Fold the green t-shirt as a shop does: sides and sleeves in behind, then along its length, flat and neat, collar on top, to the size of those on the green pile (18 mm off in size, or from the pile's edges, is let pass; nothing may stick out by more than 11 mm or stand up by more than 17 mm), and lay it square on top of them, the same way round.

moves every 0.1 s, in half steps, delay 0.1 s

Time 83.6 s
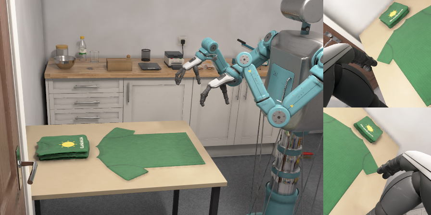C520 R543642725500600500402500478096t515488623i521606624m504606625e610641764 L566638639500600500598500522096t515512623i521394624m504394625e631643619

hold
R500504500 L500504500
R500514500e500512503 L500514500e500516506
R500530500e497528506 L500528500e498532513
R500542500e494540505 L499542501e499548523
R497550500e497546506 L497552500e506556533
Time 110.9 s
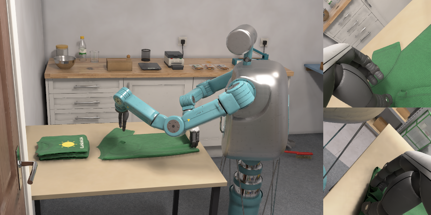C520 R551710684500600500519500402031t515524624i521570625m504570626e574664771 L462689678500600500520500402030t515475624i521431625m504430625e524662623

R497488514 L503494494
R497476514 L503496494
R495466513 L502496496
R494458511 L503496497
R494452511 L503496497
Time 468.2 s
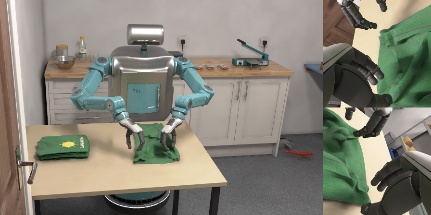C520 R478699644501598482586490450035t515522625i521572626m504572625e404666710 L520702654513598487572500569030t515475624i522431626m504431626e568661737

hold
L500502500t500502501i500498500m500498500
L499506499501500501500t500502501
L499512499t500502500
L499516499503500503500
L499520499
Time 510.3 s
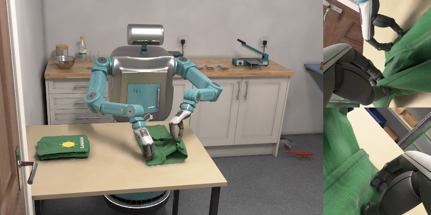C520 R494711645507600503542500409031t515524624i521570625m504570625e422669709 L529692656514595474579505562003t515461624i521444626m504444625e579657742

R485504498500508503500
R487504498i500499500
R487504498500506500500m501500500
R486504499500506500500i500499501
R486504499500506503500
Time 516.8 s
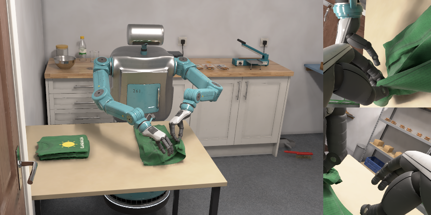C520 R516698633547588496551469420040t515520624i521575625m504575625e432664708 L529692656514595474579505562002t515461624i521445626m504444625e579658742

R495502518523508492500
R496504520520508492500
R498506521520508492500
R499506523520510492500
R502508523520510492500
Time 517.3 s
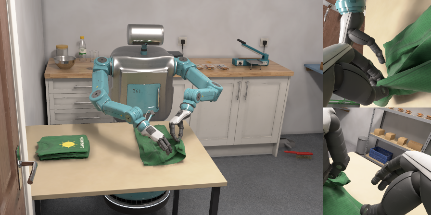C520 R515699639553584508543482411040t515520624i521575625m504575625e429666708 L529692656514595474579505562002t515461624i521445626m504444625e579658742

R505510520517508492500
R506512516517508492500
R507512513517508492500
R508514512514506495500
R511516509510504496500
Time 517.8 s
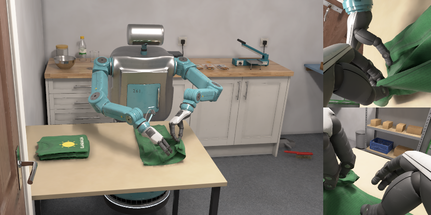C520 R517701643560579517535493407040t515520624i521575625m504575625e428669709 L529692656514595474579505562002t515461624i521445626m504444625e579658742

R514520506
R518522505501502499500
R518524505
R518522505
R511514503
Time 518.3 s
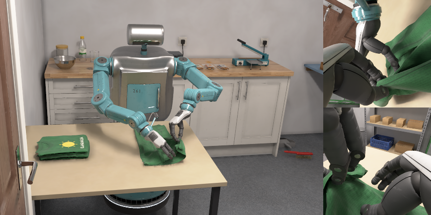C520 R521707645561577518534495406040t515520624i521575625m504575625e432671711 L529692656514595474579505562002t515461624i521445626m504444625e579658742

R504506502
hold
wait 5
Rt500505500i500496500m500496500
hold
Ri500496500m500496500
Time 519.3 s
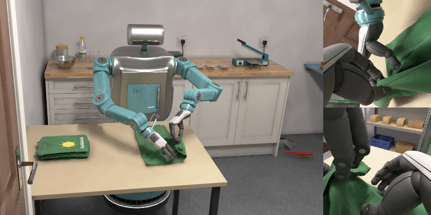C520 R522707645561578518534495406034t515523624i521572625m504572625e433671711 L529692656514595474579505562002t515461624i521445626m504444625e579658742

Rt500503500i500496500m500496500
Rt500503500i500496500m500496500
Ri500496500m500496500
Rt500503500i500496500m500496500
Rt500503500i500496500m500496500
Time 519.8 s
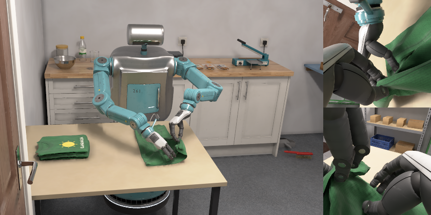C520 R522707645561578518534495406024t515527624i521566625m504566625e433671711 L529692656514595474579505562002t515461624i521445626m504444625e579658742

Rt500503500i500496500m500496500
Rt500504500i500496500m500496500
Rt500504500i500496500m500496500
Rt500504500i500496500m500495500
Rt500504500i500496500m500495500
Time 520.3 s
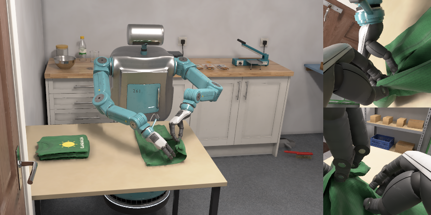C520 R522707645561578518534495406013t516532624i521560625m504559625e433671711 L529692656514595474579505562002t515461624i521445626m504444625e579658742

Rt500504500i500495500m500495500
Rt499504500i500495500m500495500
Rt499504500i500495500m500495500
Rt500504500i500495500m500495500
Rt500505500i500495500m500495500
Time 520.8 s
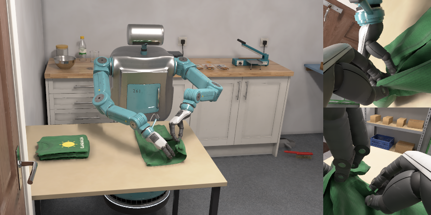C520 R522707645561578518534495406001t515537625i521553626m504552625e433671711 L529692656514595474579505562002t515461624i521445626m504444625e579658742

Rt500505500i500494499m500495500
Rt500507500
Rt500506499
Rt501512496i498492497m501495498
Rt501517494i498488496m501493497
Rt502519493i498488495m501493496
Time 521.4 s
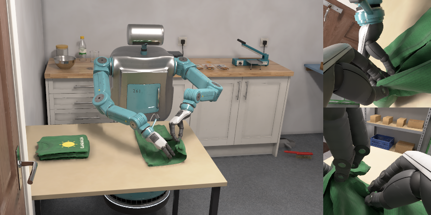C520 R522707645561578518534495406000t515537626i521551626m504549626e433671711 L529692656514595474579505562002t515461624i521445626m504444625e579658742

R501502501
R500502503
Rm501494497
R499500501
R501500501
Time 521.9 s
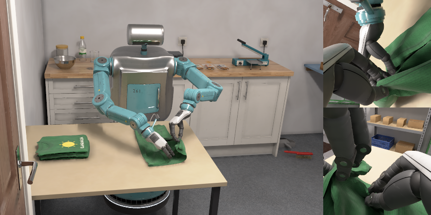C520 R522708645561578518534495406000t515536626i521549625m504548626e432671711 L529692656514595474579505562002t515461624i521445626m504444625e579658742

R501502501
R500502503
hold
R500500503
hold
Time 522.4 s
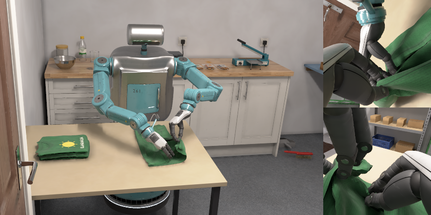C520 R522708646561578518534495406000t515536626i521549625m504548626e432672711 L529692656514595474579505562002t515461624i521445626m504444625e579658742

hold
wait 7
R499500499
R496500496
R493500495500498503500
R493500495
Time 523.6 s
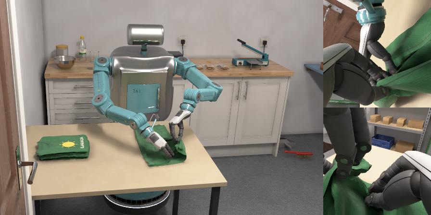C520 R521708646560578518534495406000t515536626i521549625m504548626e432671711 L529692656514595474579505562002t515461624i521445626m504444625e579658742

R492502494500498503500
R492502494
R492500494497498503500
R489500494
R488502492498498504500
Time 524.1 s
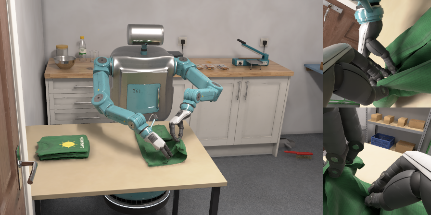C520 R519708644558579518536494407000t515536626i521549625m504548626e432671710 L529692656514595474579505562002t515461624i521444626m504444625e579658742

R489502494
R490500493500498503500
R490502493500498503500
R490502493498498504500
R492500494
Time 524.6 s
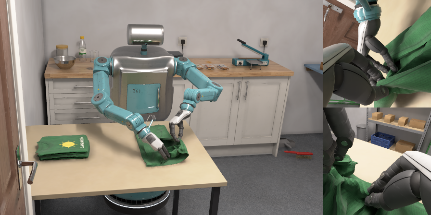C520 R516709643555581518538495408000t515536626i521549625m504548626e432670710 L529692656514595474579505562002t515461624i521445625m504444625e579658742

R492500494
R492500494499500501500
R493500495
R494500497500498503500
hold
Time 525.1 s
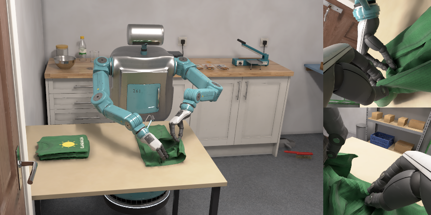C520 R514709641554582518538495408000t515536626i521549625m504548626e431669710 L529692656514595474579505562002t515461624i521445625m504444625e579658742

hold
hold
hold
hold
hold
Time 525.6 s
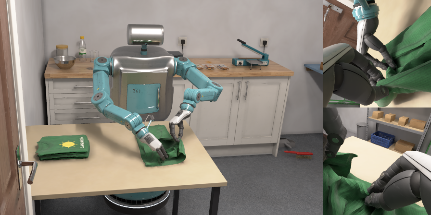C520 R514709641554582518539495408000t515536626i521549625m504548626e432669710 L529692656514595474579505562002t515461624i521445625m504444625e579658742

hold
R500500497499502501500
R500500494
R503500492496502501500
R503500492496502501500
R505500490494502503500
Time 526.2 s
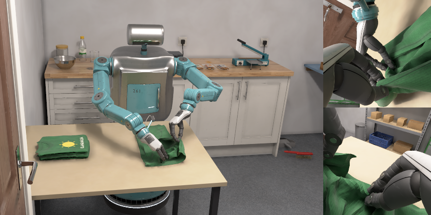C520 R515709640553583516538494408000t515536626i521549625m504548626e433668710 L529692656514595474579505562002t515461624i521445625m504444625e579658742

R503500489496502504500
R503500489496502504500
R503500489494504503500
R503500489494504503500
R505502487494504503500
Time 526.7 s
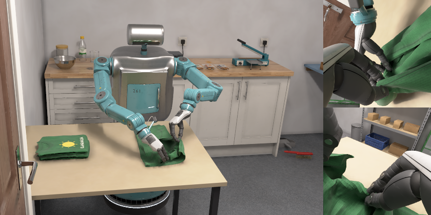C520 R515709637551585511535491407000t515536626i521549625m504548626e435667709 L529692656514595474579505562002t515461624i521445625m504444625e579658742

R505502490496502504500
R503502492496502504500
R502500490
R503498492497502500500
hold
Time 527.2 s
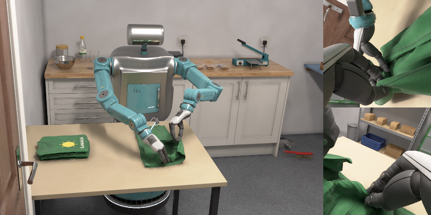C520 R516709634549587507534488407000t515536626i521549625m504548626e439665710 L529692656514595474579505562002t515461624i521445625m504444625e579658742

hold
hold
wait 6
R500502497t502518494i499490496m501495497
R502502493t501508497i500502500m500504499
R503500492t501495498i500512501m500513500
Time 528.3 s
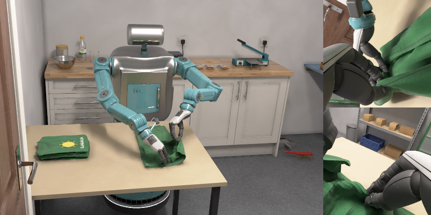C520 R516709633549587507534488407000t515536626i521549625m504549626e440665710 L529692656514595474579505562002t515461624i521445625m504444625e579658742

R503500492t501489499i500517500m500515500
R502500493t501487500i500518500m500517500
R500500492t500492500i500511499m500510499
R502498493m500505500
R500498497499500501500
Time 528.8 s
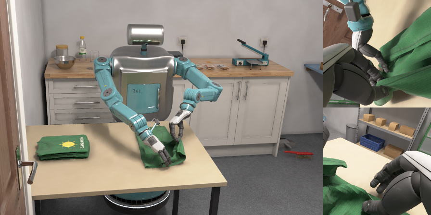C520 R517709631549587507534488407028t515525624i521569625m504568625e445662710 L529692656514595474579505562002t515461624i521445625m504444625e579658742

R497490500500500503500
R490482498498498504500e481490491
R487472498497498506500i500499500
R483470497498498507500
R482472498497498508500
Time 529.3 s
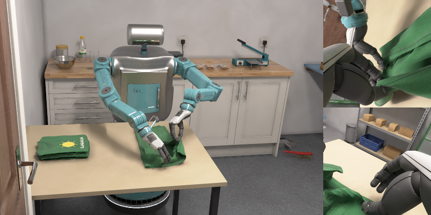C520 R514704631545589506535488407028t515525624i521568625m504569626e440660708 L529692656514595474579505562002t515461624i521445625m504444625e579658742

R479474498497498508500
R476482498497496511500
R473488498495494513500
R472492499492494515500
R469494499492494515500
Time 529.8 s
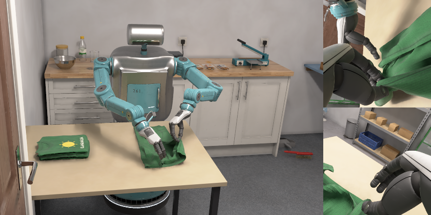C520 R507700630536593503540488409028t515525624i521568625m504569626e434658706 L529692656514595474579505562002t515461624i521445625m504444625e579658742

R467494500494494517500
R466494502494494517500
R467494503492494515500
R466496502492494515500
R467498503495494515500
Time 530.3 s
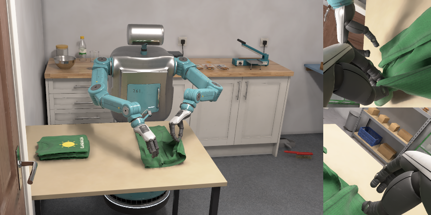C520 R498699630522598498546488412028t515525624i521568625m504569626e426657705 L529692656514595474579505562002t515461624i521445625m504444625e579658742

R467496503495494513500
R469498504495496513500
R472500505497496511500
R474500505495496510500
R479500503497498508500e479492498
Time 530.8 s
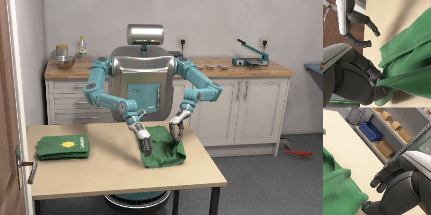C520 R490698631511599495551490415028t515525624i521568625m504569626e420656705 L529692656514595474579505562002t515461624i521445625m504444625e579658742

R487500501
L501500499
hold
hold
hold
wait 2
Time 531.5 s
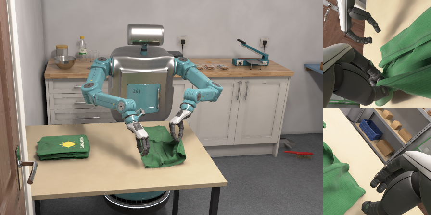C520 R488698631509599495551490415028t515525624i521568625m504569626e418655705 L529692656514595474579505562002t515461624i521445625m504444625e579658742

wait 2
R507500505t500504500i500496500m500494499 L501500501499500501500
R514500509 L503502500496500504500
R518500513503500500500t500504500i500496500m500495500 L507502499493500507500
R521502514t500504500i500496500m500496500 L510502499493500510500
R524500514503500500500i500496500 L510504499493500510500
R525502515503500500500t500504500 L510504499491500511500
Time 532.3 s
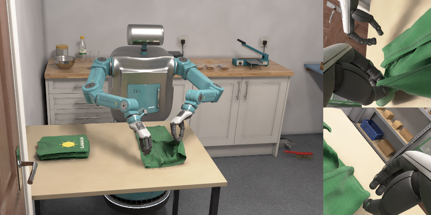C520 R492698634509599496551492415017t516530624i521562625m504561625e421655705 L531692655509595469578512561002t515461624i521445625m504444625e582660745

R528500515504502499500t500504499m500499500 L511504500491500511500
R528502515504502499500t499501500 L511504500491500511500
R531502515504502499500t500503499i500498499m500499500 L510506499491500511500
R531504515t501508498i500494498m500497499 L510504499490500512500
R533502515504500499500t500501500i501500500m501500500 L510504499491500514500
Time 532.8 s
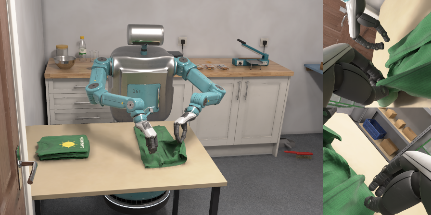C520 R500699638510599499550494414010t515535624i521559624m504559625e426655705 L533693655500592462576525560002t515461624i521445625m504444625e586665749

R533504513506502500500t500503500i500499500m500499500 L511504500491500511500
R534504510t499495502i500504502m500502501 L511504500493500510500
R534506510503502500500 L508502500493500510500
R536508510504502499500 L507504499494500508500
R536514510 L506502500494500505500
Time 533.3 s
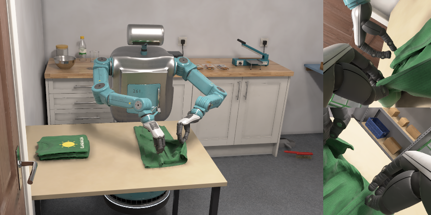C520 R508700641510599503549497413011t515534625i521560626m504560625e435655706 L535694655491589455573536558002t515461624i521445625m504444625e588669753

R535518508503502500500 L504502499
R529522508503502500500 L501500499499500501500
R521522505503500500500
R511524500503500500500
R506524500
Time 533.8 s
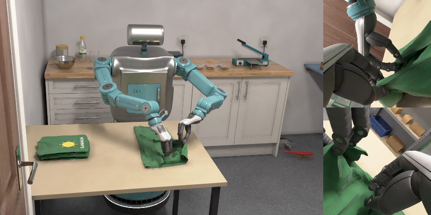C520 R516705643511599506548500412012t515534625i521561626m504560625e443656708 L536694654489588454572539557002t515461624i521445625m504444625e588669754

R501526501
R500526500
R500522500
R500514500
hold
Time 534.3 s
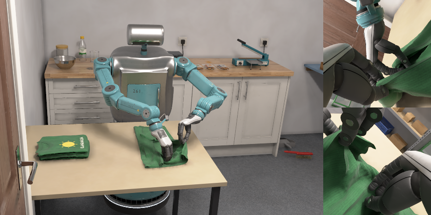C520 R516711643511599506548500412012t515534625i521561626m504560625e445659709 L536694654489588454572539557002t515461624i521445625m504444625e588669754

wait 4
Rt500500499m500501500
R500502500499502499500t500495499i500504499m500506500
R501504499496502498500t500488499i500510499m500513500
R502502496493502498500t500484500i500515500m500520500
R502502493t500483501i500515501m500523500
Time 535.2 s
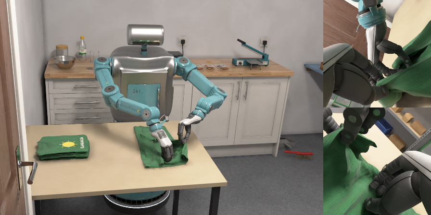C520 R517711643511599504547498412025t515527624i521567625m504567624e443660709 L536694654489588454572539557002t515461624i521445625m504444625e588669754

R503502494494500500500t500486500m500519499e503494500
R503502494t500488500m500512499e503494500
R503502494497502500500t500491500m500500501
R503502494497504500500m500492501
R503502494t500505500i500496499m500499501
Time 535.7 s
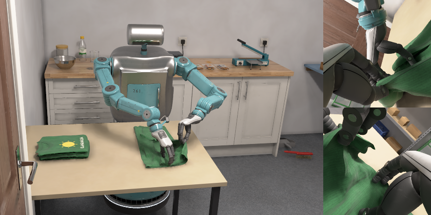C520 R517711641512599500546495411057t515511624i521579626m504587625e445659709 L536694654489588454572539557002t515461624i521445625m504444625e588669754

R503502494t501514499i500492499m500500501
R505502493499502501500t501522498i500489498m500499500 L500500500
R505502493t501519497i500491498m500496499e514488503
R505500493t500510499i500495499m500496499e514486503
R503498492499502501500t500502500m500497500e514490503
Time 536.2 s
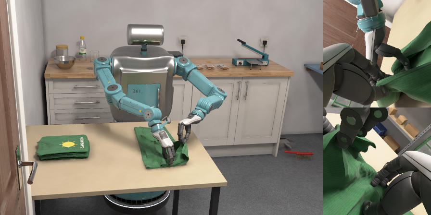C520 R518711640511599499545494411029t516531622i521567624m504583625e448657710 L536694654489588454572539557002t515461624i521445625m504444625e588669754

R503500494t499497501i500500501e513496505
Rt499496501i500501501
Rm500499500
R500500500t500497501
Rt500497501i500501500
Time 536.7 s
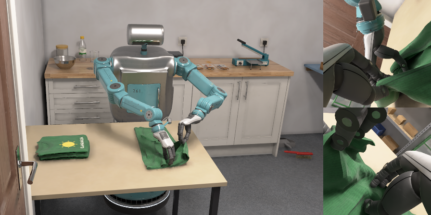C520 R518711639510599498544494410031t515528623i521567625m504580625e450656710 L536694654489588454572539557002t515461624i521445625m504444625e588669754

hold
Rt500498501i500501501
hold
hold
hold
Ri500499500
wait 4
L500500497
L500500494
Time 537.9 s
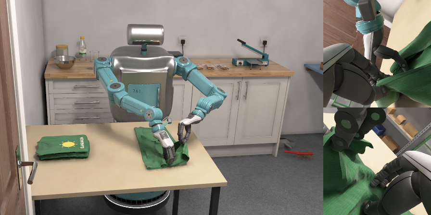C520 R518711639510599498544494410033t515526624i521568626m504580625e450656710 L536694654489588454572539557002t515461624i521445625m504444625e588669754

L500498492499500499500
L502496490
L502496490499498499500
L502498487499498499500
L502498487497498497500
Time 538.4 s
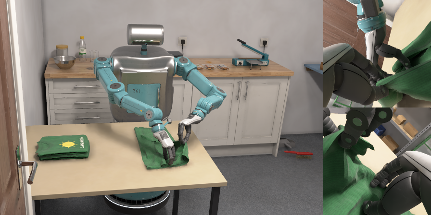C520 R518711639510599498544494410033t515526624i521568626m504580625e450656710 L536693652490588453572539557002t515461624i521445625m504444625e587669752

L502498487
L502498490497498500500
L502498490497498500500
L502498490
L500498492499500499500
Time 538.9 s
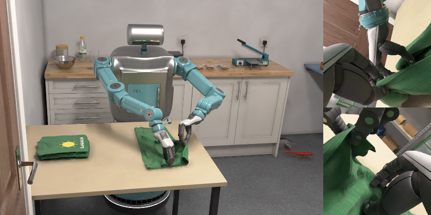C520 R518711639510599498544494410033t515526624i521568626m504580625e450656710 L537693649492587451572539557002t515461624i521445625m504444625e585668751

hold
hold
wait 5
R500492500499500499500i500501500m500499501
R500482500t500496500i500504500m500498500
R500474500497500497500t500492500i500507500m500498500
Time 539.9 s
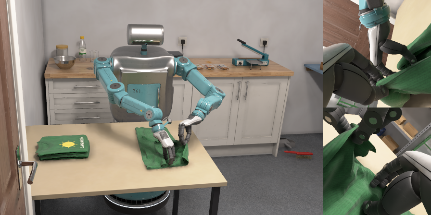C520 R519710639511599498544493410033t515526624i521568626m504579625e448656710 L537693648492586450572539557002t515461624i521445625m504444625e585668750

R500472500497500497500t500492500i500508500m500498500
R497474500497500497500
R497476500497500497500
R493478498497498497500
R485480495497498500500
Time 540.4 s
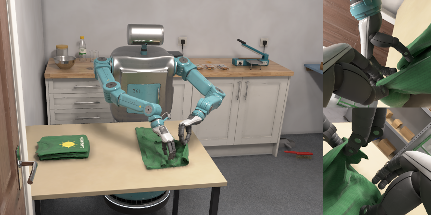C520 R518704639513599495544490411045t515517624i521577626m504577625e443654708 L537693648492586450572539557002t515461624i521445625m504444625e585668750

R473482492497498503500
R464482490497498503500
R455484487497496503500
R451488485497496503500
R452494487497496503500 L496500498501500499500
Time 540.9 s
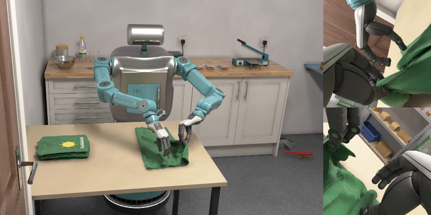C520 R509699636511599493546488412045t515517624i521577626m504577625e433653705 L537693648492586450572539557002t515461624i521445625m504444625e585668750

R457498488498498504500 L493500498502500496500
R458500487498498504500 L489500497503500494500
R461500484 L489500497506500495500
R462502486499496501500e473494495 L487502495506500495500
R465500486499496501500 L485504495505500493500
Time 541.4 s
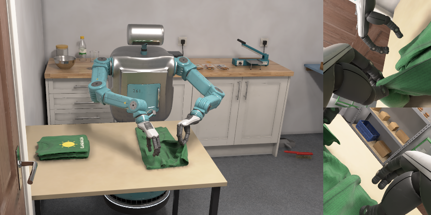C520 R498698633509599491548488413045t515517624i521577626m504577625e425653704 L534693648495588453574535558002t515461624i521445625m504444625e583667748

R467498485500498503500 L483504497506500492500
R469500485500498503500 L483504497506500492500
R471500486 L483506494506500492500
R474500489499498501500 L482506495506500492500
R476500489499498501500 L482506495506500492500
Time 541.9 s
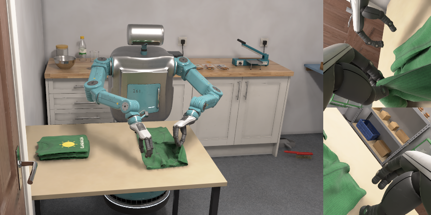C520 R490698629507599491551488415045t515517624i521577626m504577625e421652704 L530694647502590457576527559002t515461624i521445625m504444625e579664744

R481502491 L482508495507500493500
R489502494499500501500 L483510494506500495500
L486512494505500493500
L487512495505500493500
L487512495505500493500
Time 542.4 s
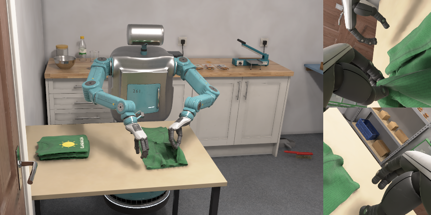C520 R487699627506599490551488415045t515517624i521577626m504577625e419652704 L526697645508592462577519561002t515461624i521445625m504444625e573663740

L487512495503500494500
L487510495504500496500
L490508495504500496500
L492508497
hold
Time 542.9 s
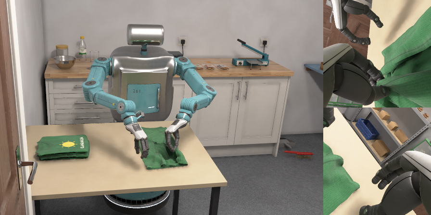C520 R487698627506599490551488415045t515517624i521577626m504577625e420652704 L523699644512593466578513561002t515461624i521445625m504444625e569662738

L500502500501500499500
hold
L500500500
hold
hold
L503496500497504500500t500495499i500503499m500502500
